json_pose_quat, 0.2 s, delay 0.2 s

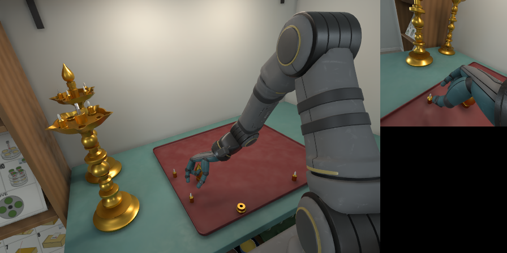R 431 64 927, -25 52 -82, 90 44 1, 17, tips 12 19 105, 12 60 105, 5 36 62. Base. Camera -21 240 1378, 82 -33 -47, -42 -90 -10
{"arm": {"position": [0.431, 0.064, 0.927], "rotation": [0.254, -0.505, -0.809, -0.163], "gripper": 0.017, "thumb": [0.012, 0.019, 0.105], "index": [0.012, 0.060, 0.105], "middle": [0.005, 0.036, 0.062]}, "base": [0.000, 0.000, 0.000]}

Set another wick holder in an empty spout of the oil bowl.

{"arm": {"position": [0.428, 0.065, 0.917], "rotation": [0.253, -0.505, -0.809, -0.161], "gripper": 0.016, "index": [0.012, 0.061, 0.105]}}
